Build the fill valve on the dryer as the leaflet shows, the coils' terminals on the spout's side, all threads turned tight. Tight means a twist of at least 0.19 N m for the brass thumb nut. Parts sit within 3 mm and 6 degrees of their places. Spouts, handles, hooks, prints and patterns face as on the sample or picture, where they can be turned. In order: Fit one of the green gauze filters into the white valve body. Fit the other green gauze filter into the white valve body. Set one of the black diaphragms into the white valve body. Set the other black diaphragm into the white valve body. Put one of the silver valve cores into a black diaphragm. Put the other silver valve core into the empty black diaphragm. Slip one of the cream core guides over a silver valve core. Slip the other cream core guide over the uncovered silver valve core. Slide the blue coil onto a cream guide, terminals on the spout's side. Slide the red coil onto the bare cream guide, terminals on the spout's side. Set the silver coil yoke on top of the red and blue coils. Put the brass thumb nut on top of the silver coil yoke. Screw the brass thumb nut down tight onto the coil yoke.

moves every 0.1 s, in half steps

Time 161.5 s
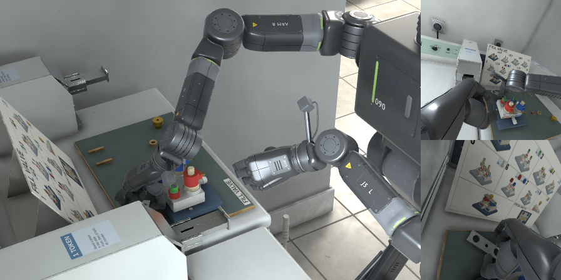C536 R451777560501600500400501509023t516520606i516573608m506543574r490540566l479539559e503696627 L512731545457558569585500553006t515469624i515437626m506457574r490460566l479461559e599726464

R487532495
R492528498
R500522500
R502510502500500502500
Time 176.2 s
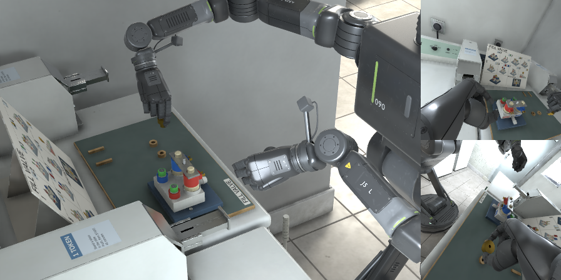C536 R462760631500600500541500409013t515527624i516567625m507544566r491540558l479540553e518699681 L511731545457558569585500553006t515469624i515437626m506457574r490460566l479461559e599726464

R532452403500476500500m500500497l500501498e479478467
R534452403500476500500m500501498r499501499e478476462
R534452403500476500500e475478456
R532454403500476500500e474480449
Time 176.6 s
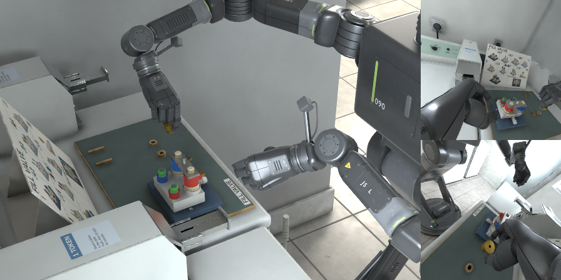C536 R468751611500600501556500417013t515527624i516567625m507544564r490541557l478541551e513695674 L511732545457558569585500553006t515469624i515437626m506457574r490460566l479461559e599726464

R532452401498476500500m500501499r500501499l500501499e474478443
R532452401498476500500e473478437
R532452403500476500500e474480431
R531456405500476500500e477480427
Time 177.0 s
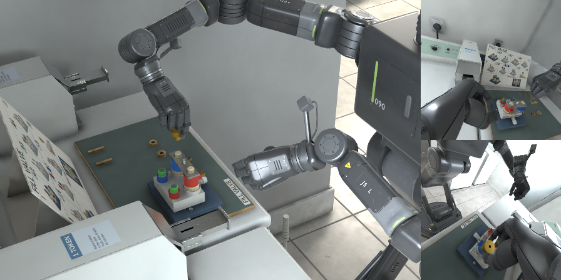C536 R473742591500600500569500428014t515527624i516567625m507545563r490542556l478542551e508691661 L511731545457558569585500553006t515469624i515437626m506457574r490460566l479461559e599726464

R530476412500478500500e481484428
R528496422498480500500
R517516451498484500500
R509524479500490500500
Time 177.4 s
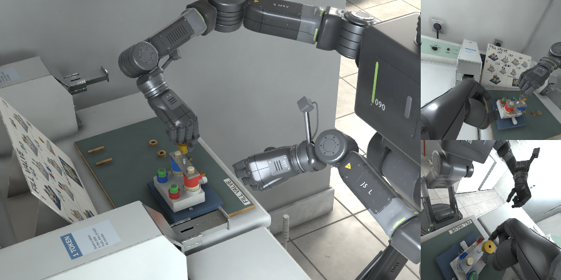C536 R477742578501600500578500438014t515527624i516567625m507545563r490542556l478542551e505689649 L512731545457557570585500553006t515469624i515437626m506457574r490460566l479461559e599726464

R503518497
R502508502
hold
hold
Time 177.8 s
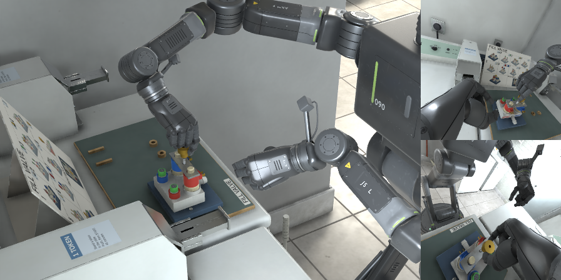C536 R477744578501600500579500438014t515527624i516567625m507545563r490542556l478542551e504691648 L512731545457558569585500553006t515469624i515437626m506457574r490460566l479461559e599726464

hold
hold
Rt503515496r500501500
hold
hold
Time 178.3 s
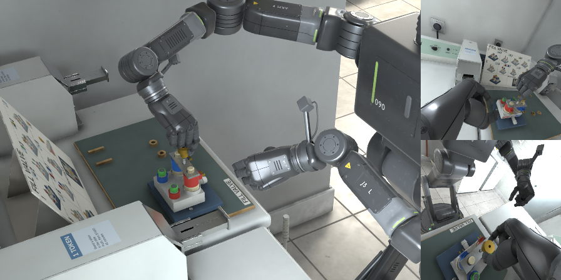C536 R477744578501600500579500438014t516527624i516567625m507545563r490543556l478542551e504691648 L511731545457558569585500553006t515469624i515437626m506457574r490460566l479461559e599726464

R504496499500498502500
R502498498
R502504500
R502510500
